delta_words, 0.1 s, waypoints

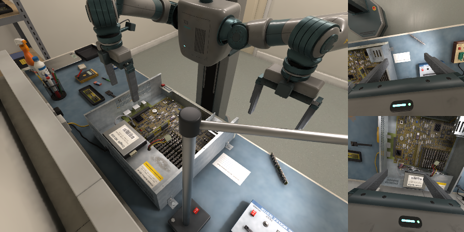R -195 421 557, 0 100 0, 70 0 -72, 128. L 289 442 406, 0 100 0, 70 0 -72, 128. Camera 677, -2 71 70, 100 3 0

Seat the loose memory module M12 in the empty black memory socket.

hold
